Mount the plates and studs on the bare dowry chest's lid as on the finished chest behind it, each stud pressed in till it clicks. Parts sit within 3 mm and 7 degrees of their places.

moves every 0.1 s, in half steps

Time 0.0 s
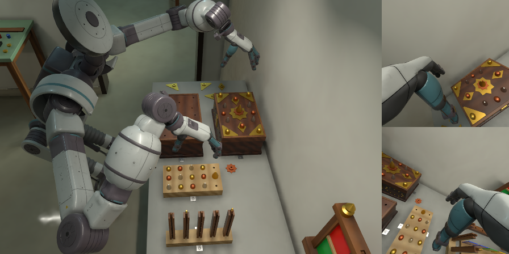C548 R509708410500600501600500493119t521486652i530630654m506630655e424720338 L560703529500600500400500507119t522514652i530370654m506370654e489698624

hold
B500499500
B498495501
B496490503
B494485505
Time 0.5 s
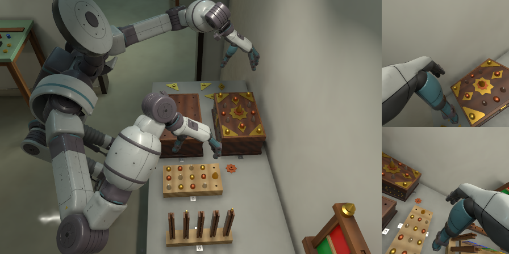C548 R508708410500600500600500494119t521486652i530630654m506630655e424720336 L560703528500600500400500506119t522514652i530370654m506370654e487698623

B493480506
B492476508
B491472509
B489468510
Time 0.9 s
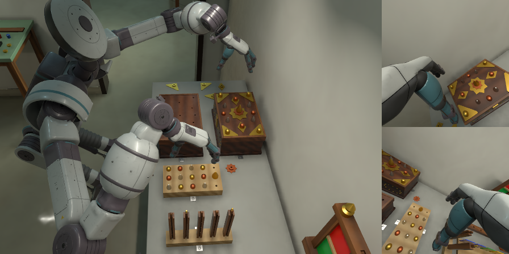C548 R506708403500600500600500496119t521486652i530630654m506630655e423720328 L555703523500600500400500504119t522514652i530370654m506370654e481698616

B488465510
B487464511
B487462512
B486461512
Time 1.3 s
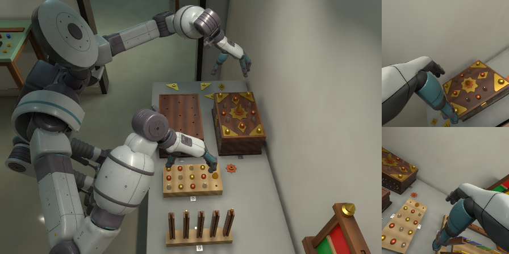C548 R503708393500600501600500499119t521486652i530630654m506630655e423720316 L548702514500600500400500501119t522514652i530370654m506370654e471698605

B486461512
B487462512
B487463512
B488465511
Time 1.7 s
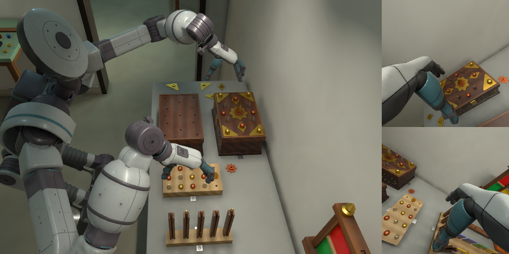C548 R500708382500600501600500503119t521486652i530630654m506630655e423720302 L541702505500600500400500497119t522514652i530370654m506370654e461698593

B489467510
B490470509
B491474508
B492478506
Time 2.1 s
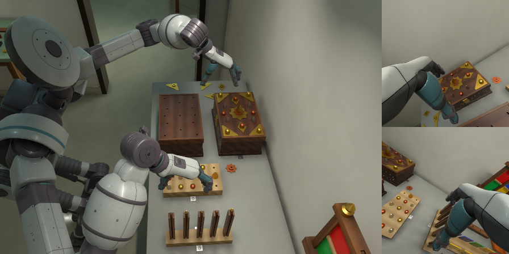C548 R498708373500600501600500505119t521486652i530630654m506630655e423720292 L535702497500600500400500495119t522514652i530370654m506370654e453698584

B493483505
B495488504
B497493503
hold
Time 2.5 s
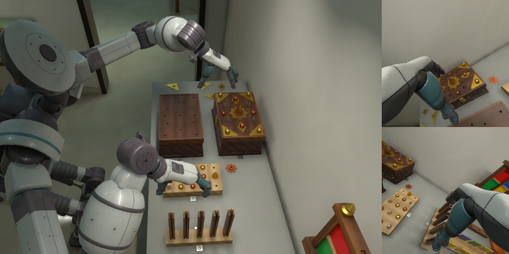C548 R497708370500600501600500506119t521486652i530630654m506630655e423720287 L533702494500600500400501494119t522514652i530370654m506370654e449698579

hold
hold
hold
hold
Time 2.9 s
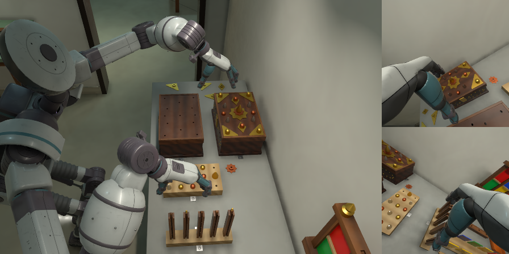C548 R497708370500600501600500507119t521486652i530630654m506630655e423720287 L533703494500600500400500493119t522514652i530370654m506370654e449698579

hold
hold
R502500504500498500500
R504502508500496500500e504496502
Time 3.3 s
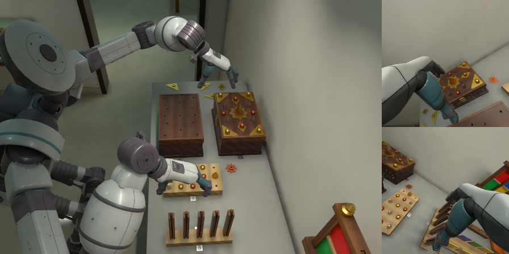C548 R497708370500600501600500508119t521486652i530630654m506630655e423720287 L533703494500600500400500494119t522514652i530370654m506370654e449698579

R504502512500494500500e502490500
R505502516500494500500e504490500
R507502520500492500500e508488502
R509504524500488502500e512488504
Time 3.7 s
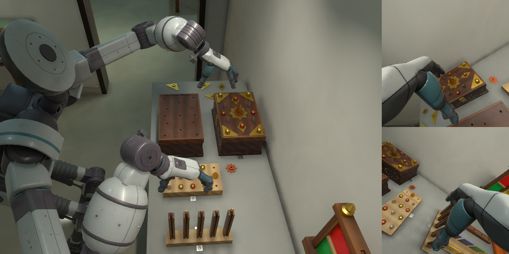C548 R499709374500600500599500513119t521486652i530630654m506630655e424719287 L533703494500600500400500494119t522514652i530370654m506370654e449698579

R509504528500486502500e512484504
R511504532500486500500e512480504
R511506536500484500500e512478502
R511506536500482500500e512480502
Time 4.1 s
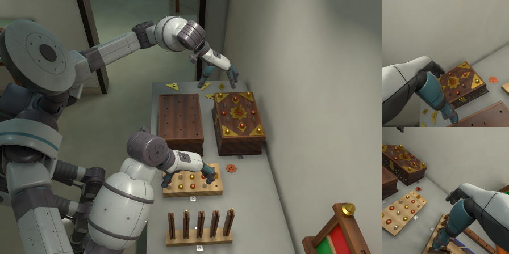C548 R501710381499600499597502524119t521486652i530630654m506630655e427715288 L533703494500600500400500494119t522514652i530370654m506370654e449698579

R511508538500482500500e512476504
R513508540500482502500e514472505
R513508540500482502500e512468502
R511510540500480502500e510464502
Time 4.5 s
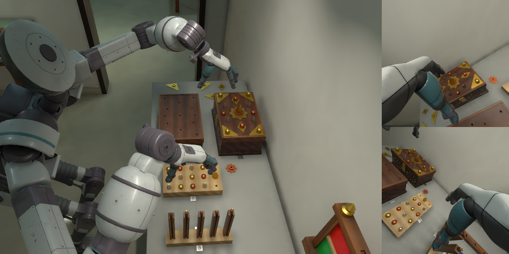C548 R503711389497600498593503537119t521486652i530630654m506630655e431709290 L533703494500600500400500493119t522514652i530370654m506370654e449698579

R511510540500480500500e508468500
R511510538502482500500e508468502
R511512536502482502500e508462504
R511512532502482502500e506460504
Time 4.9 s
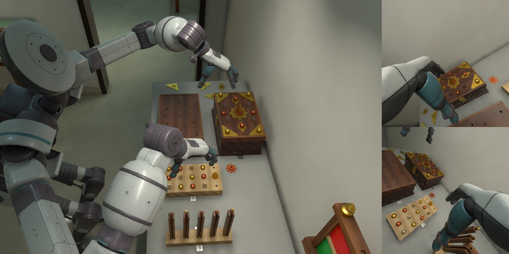C548 R505714397496600498587504549119t521486652i530630654m506630655e433701291 L533702494500600500400500494119t522514652i530370654m506370654e449698579

R511512530500484500500e504458502
R511514526500486500500e502458502
R513512523502486500500e498458500
R513512519502486500500e498462500
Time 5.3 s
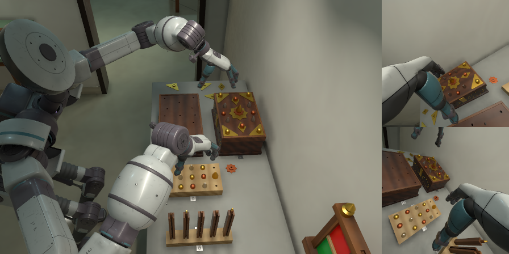C548 R508717403496600497581505558119t521486652i530630654m506630655e434692292 L533703494500600500400500493119t522514652i530370654m506370654e449697579

R513514515502488500500e498464500
R514510511502490500500e496460502 Le500498500
R512510506502492500500e494462502
R512510504502492498500e492466500
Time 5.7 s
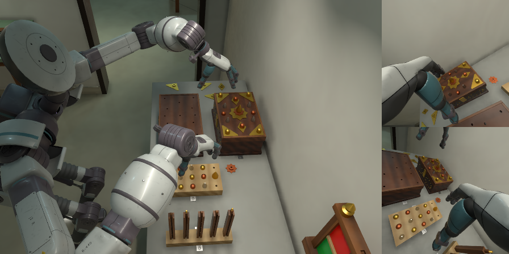C548 R510719405496600497577505563119t521486652i530630654m506630655e434685292 L533703494500600500400500494119t522514652i530370654m506370654e449698579

R514510501502494498500e492464502
R516510497502494498500e490466500
R514510495e492470502
R514504495502496498500e490466502
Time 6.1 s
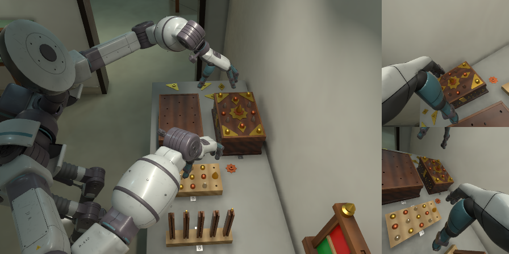C548 R514721404497600499574503567119t521486652i530630654m506630655e432678292 L533703494500600500400500494119t522514652i530370654m506370654e449697579

R512506492e490468502
R512502490502498498500e488472500
R510504490e490482498
R510504490500500498500e492482500
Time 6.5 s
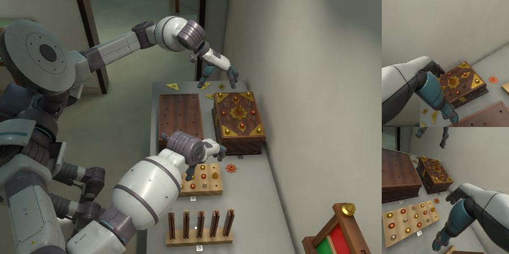C548 R516722402498600500574501568119t521486652i530630654m506630655e430672293 L533702494500600500400500494119t522514652i530370654m506370654e449698579

R510502490500500496500e492484500
R508502492e492490498
R506500494e494492498
R504502496e496490500
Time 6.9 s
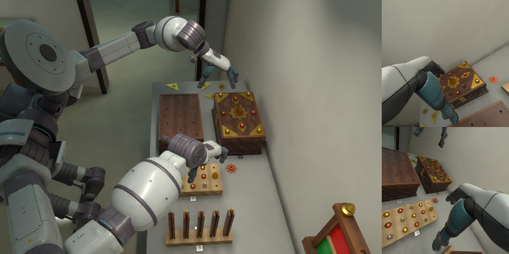C548 R518722401500600500574500568119t521486652i530630654m506630655e429670293 L533703494500600500400500494119t522514652i530370654m506370654e449698579

R502500496
hold
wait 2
Rm500499500
Ri497500500m500482500
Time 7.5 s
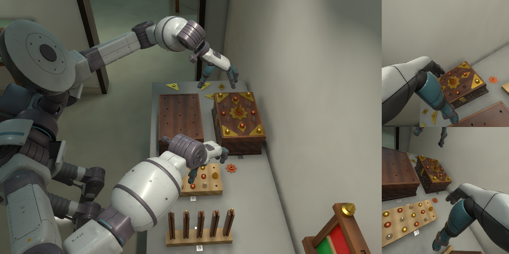C548 R518722401500600500574500568119t521486652i530630654m506630654e428669293 L533703494500600500400500494119t522514652i530370654m506370654e449698579

Ri494500500m500450485
Ri493500499m502433457
Rm503447443
Ri497501500m503475456
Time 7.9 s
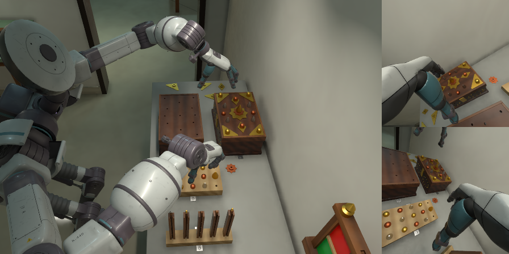C548 R518722401500600500574500568088t521486652i523629653m507561615e428669293 L533703494500600500400500494119t522514652i530370654m506370654e449698579

hold
Rm500498493
hold
Rm500500499 Lm500501500
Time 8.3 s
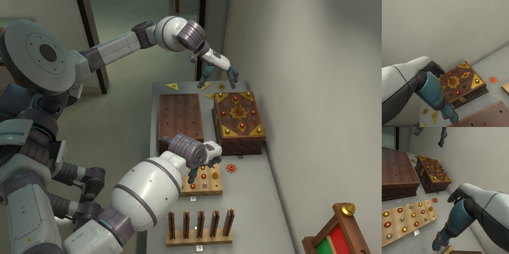C548 R518722401500600500574500568085t521486652i522628653m508554593e428669293 L533703494500600500400500494119t522514652i530370654m506370654e449698579

Li498500500m500518500
Li495500500m500549485
Li493500499m502567457
Li494500499m503554443
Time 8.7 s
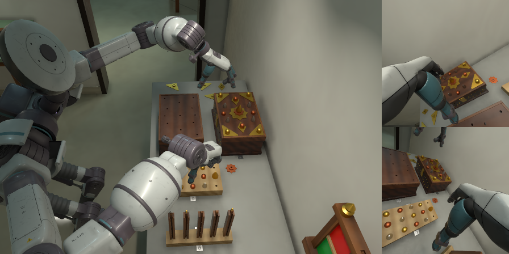C548 R518722401500600500574500568085t521486652i522628653m509554593e428669293 L533703494500600500400500494105t522514652i526371653m506406647e449698579

Lm503526456
hold
Lm500501493
hold
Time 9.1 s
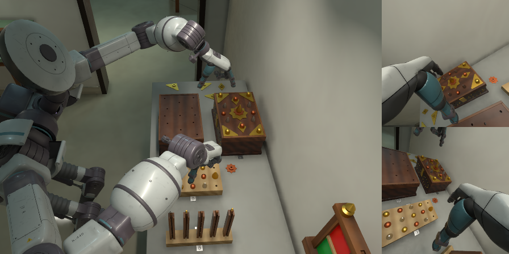C548 R518722401500600500574500568085t521486652i522628653m509554593e428669293 L533703494500600500400500494085t522514652i522371653m509446594e449698579

hold
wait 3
Rt500502501i500497501 L504508512t500498501i500510502
R500500500502500500500t500506501i500494501e500514496 L505518526t500494501i500513502
Rt500509501i500491501 L508530542t500491501i500514501
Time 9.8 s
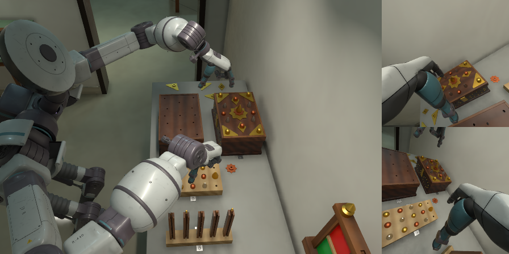C548 R518722401500600501574500568079t521489652i522622655m509554593e428670292 L534705497500600500400500494077t522511652i522382654m508446593e448699581

Rt500511501i500490500 L512536552t500489501i500511500
Rt500511501i500493499 L512538558t500489501i500511500
L512540560i500511497
Ri500495499 L512540558500502500500t499496498i500511491
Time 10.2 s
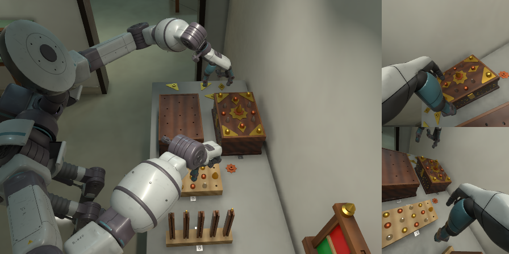C548 R518722401500600501574500568060t522502655i522612655m509554593e428670292 L536713509500600500400500494057t522498654i522397653m508446593e441704587

Rt500501498i500493500 L512542556t499494499i501510486e465514529
Rt500505499i500491496 L512542558t500491499i503509484
Rt500508499i501490490 L512540558t500491498i502509489
Rt500509498i502490485 L514540559t501490492i502509495
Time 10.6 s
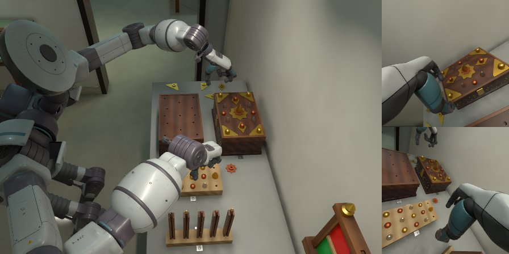C548 R518722401500600501574500568048t522508653i523599648m509554593e428670292 L539721521500600500400500494040t521488652i525410635m508446593e434707593

Rt500510493i502491485 L514542559t502489485i501509500
Rt502511485i502491490 L512542556t502489482i500505500
Rt502510482i501491495 L512542556500502500500t501490488i500504500
Rt501508487i501490499 L512540558t500491494e469508519
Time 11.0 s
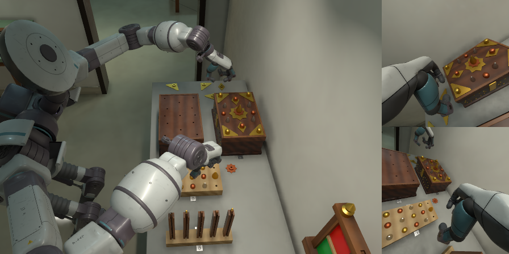C548 R518722401500600501574500568028t524522637i525587635m509554593e428670292 L541730533500600500400500495023t524474634i526417635m508446593e428711597

Rt500508494i500495500 L512542558t500491499e469504519
Rt500509498i500496500 L512542558t501493499
Rt500508499 L512542556t501502499i500502499
Rt500506500i500499500 L512542556t501498498i501508497m500500497
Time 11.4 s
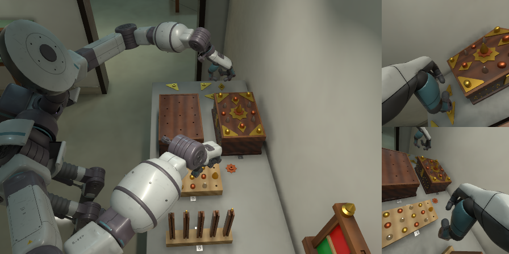C548 R518722401500600501574500568015t524532633i526582635m509554593e428670292 L544739545500600500400500495016t524469633i526419635m508446593e422713600

Rt501503499i501494498m500500498 L514542557t500500501i500499500m500500501
Rt500498500i500500501m500500499 L512542556t500497501i500498501m500500501
Rt501500500i500501500m499500500 L512542556
Rt500501501m500500501 L512542556
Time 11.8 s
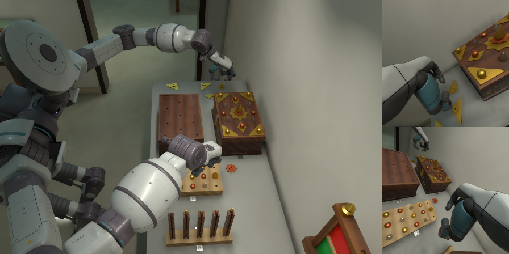C548 R518722401500600501574500568014t524533633i526581635m508554592e428670292 L546748557500600500400500495014t524466634i526419635m508446593e418715602

Rt500502500 L512544554500502500500t500499500
L512544556e484506507
L512546556e488504506
L512544554
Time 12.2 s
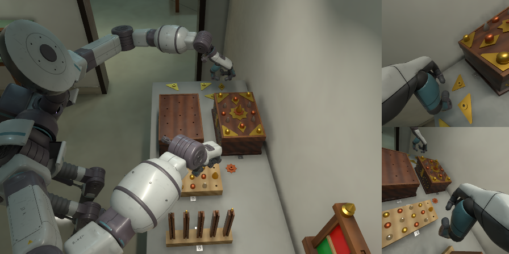C548 R518722401500600501574500568013t524534633i526582635m509554593e428670292 L549756567499600500400499496013t524466634i526419635m508446593e416717603

L512546554
L512548552
L510548552
L510548548
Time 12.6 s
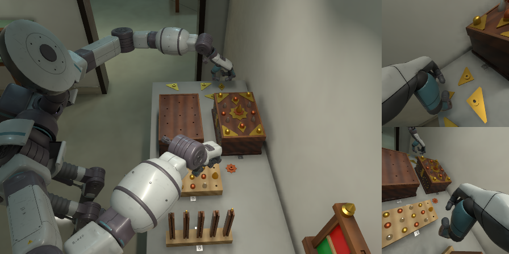C548 R518722401500600501574500568013t524534633i526582635m509554593e428670292 L551767580499600500400499496013t524466634i526419635m508446593e414720603

L508546542500502498500
L507540530
L503530518
L502516508
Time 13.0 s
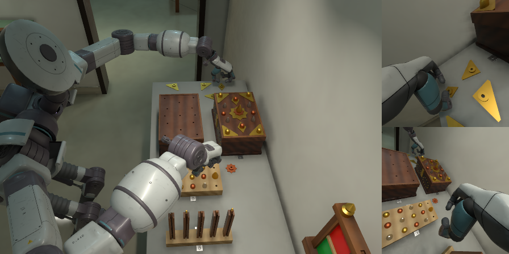C548 R518722401500600501574500568013t524534633i526582635m509554593e428670292 L553774585500600500400500497013t524466634i526419635m508446593e414723603

hold
hold
hold
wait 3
L498518502500502500500
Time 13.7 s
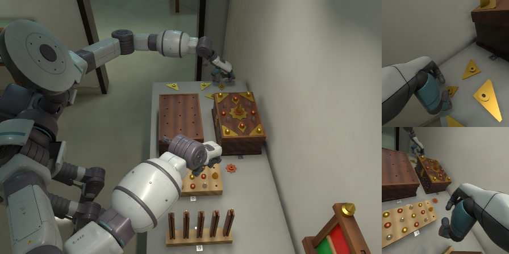C548 R518722401500600501574500568013t524534633i526582635m509554593e428670292 L553775586500600500400500497013t524466634i526419635m508446593e414723603

L498536502500506500500e498504500
L498544502
L500538502
L500524500
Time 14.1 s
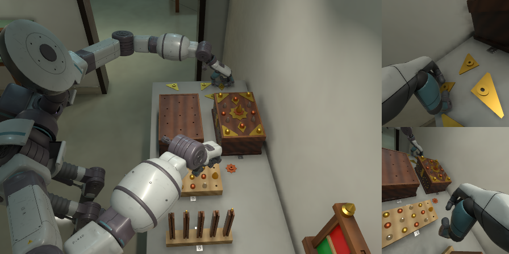C548 R518722401500600501574500568013t524534633i526582635m509554593e428670292 L552782586500600500400500500013t524466633i526419634m508446593e414724603

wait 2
Li499499501
hold
L502500500i499498502
L506494500t500499500i500500501
L506492500t500495500i500504501
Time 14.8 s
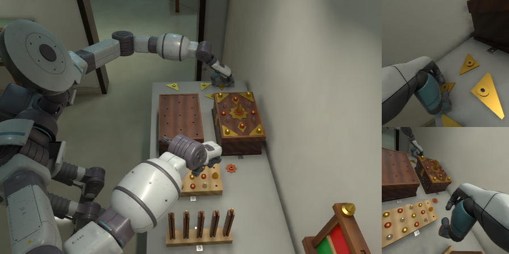C548 R518722401500600501574500568013t524534633i526582635m509554593e428670292 L553782586500600500400500500013t524465633i526418636m508446593e414725602

Li501505500
Li501505500
Li501505500
Lt500499500i501505500
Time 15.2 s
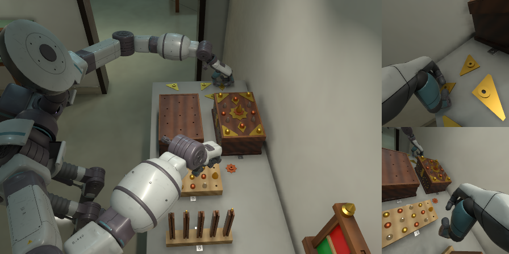C548 R518722401500600501574500568013t524534633i526582635m509554593e428670292 L553781586500600500400500500006t524461633i527423636m508446593e414725602

Lt500502499i500502499
Lt501496497i501505497m500500497
Lt501491495i501508495m500501496
Lt501489495i501509495
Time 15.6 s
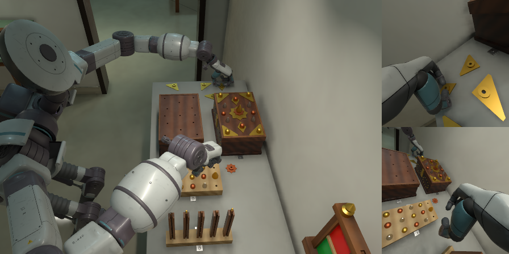C548 R518722401500600501574500568013t524534633i526582635m509554593e428670292 L553781586500600500400500500006t524462633i527426635m509446591e414725602

Lt501487495i502511495m500500496
Lm500500496
Lt501489496i502510496m500500496
Lt501491496i501508496m500500496
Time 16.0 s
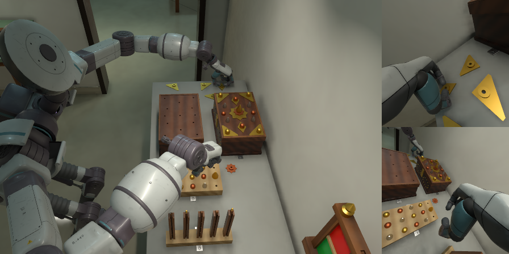C548 R518722401500600501574500568013t524534633i526582635m509554593e428670292 L553781586500600500400500500005t524462633i527426635m509446586e414724602

Lm500500496
Lm500500496
Lm500500496
L500502502
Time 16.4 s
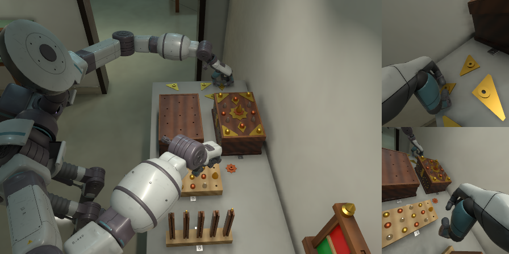C548 R518722401500600501574500568013t524534633i526582635m509554593e428670292 L553781586500600500400500500005t524462633i527426635m509446581e414724602

Lm500499498
hold
hold
L500482500
L500458498t501490496i502509496m500499500
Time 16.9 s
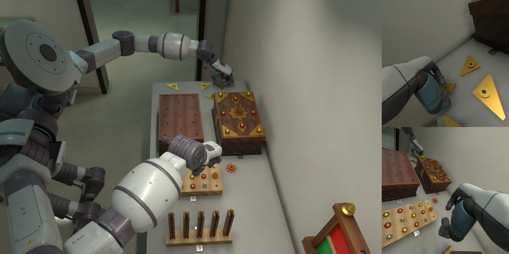C548 R518722401500600501574500568013t524534633i526582635m509554593e428670292 L553779586500600500400500500006t524462633i527426635m509445579e414724602

L496428488t501488495i502510495
L487414474t500492497i501507497m500499499
L478408455500498500500t500491496i501508496e492466512
L468416441t501490496i502509496
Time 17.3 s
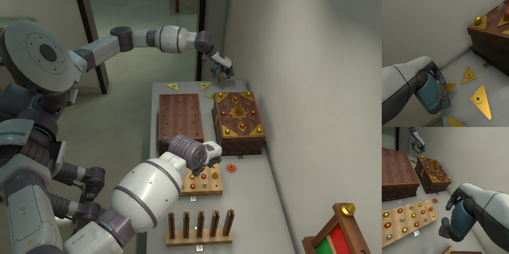C548 R518722401500600501574500568013t524534633i526582635m509554593e428670292 L550762580501600500400501499006t524462634i527426636m509444578e413719604

L463430427t502489495i502510495
L459440418t502488494i502512494
L455450412500498502500
L455456408t501487494i502513494
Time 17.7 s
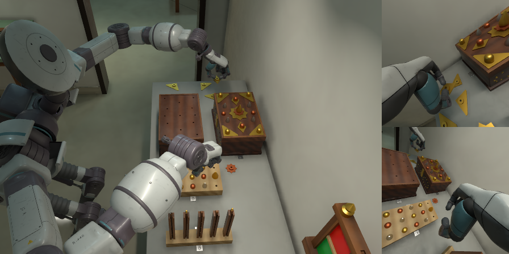C548 R518722401500600501574500568013t524534633i526582635m509554593e428670292 L541750563501600501400501498006t525462634i527426636m509444578e411715606

L453464406e502488500
L453468404e506488498
L451472404e510490496
L451478404498498502500e514496495
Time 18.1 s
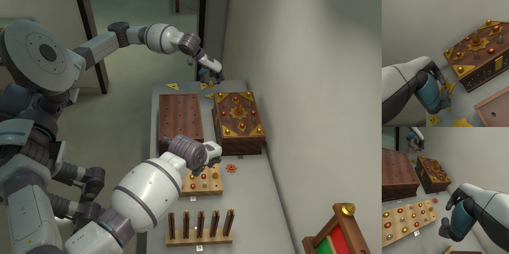C548 R518722401500600501574500568013t524534633i526582635m509554593e428670292 L531744543501600501400501497006t524462634i526426636m509444578e411713606

L451480404
L452482402
L452486402500500502500
L450488402
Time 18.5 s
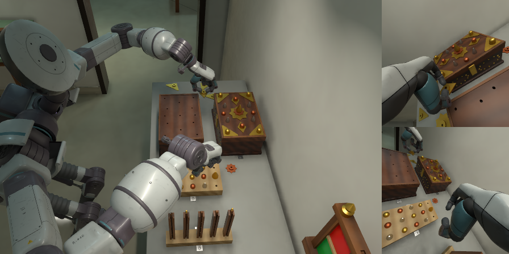C548 R518722401500600500574500568013t524534633i526582635m509554593e428670292 L521740523500600500400500496006t524462634i526426636m509444578e416714603

L450492400500498502500e543500478
L452494402e547498474
L452496402e553502466
L450498402e558506460
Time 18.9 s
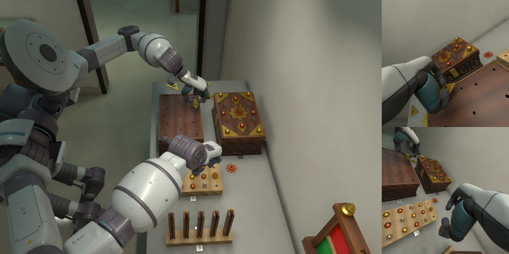C548 R518722401500600500574500568013t524534633i526582635m509554593e428670292 L511739502500600500400500495006t524461634i526426636m509444578e425714598

L450502402e562508454
L450504402500498500500e564508450
L452508402e566510446
L453514406e566512440
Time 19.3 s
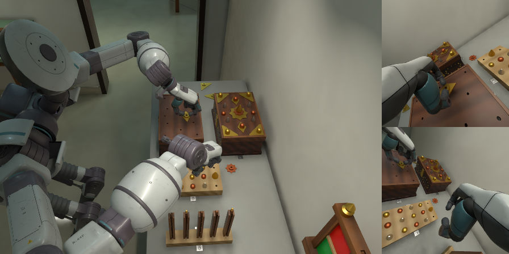C548 R518722401500600500574500568013t524534633i526582635m509554593e428670292 L500740482501600500400501494006t524461634i526426636m509444578e438716588

L461522425e552516450
L472524447e535516461
L485518473500500502500e519510477
hold
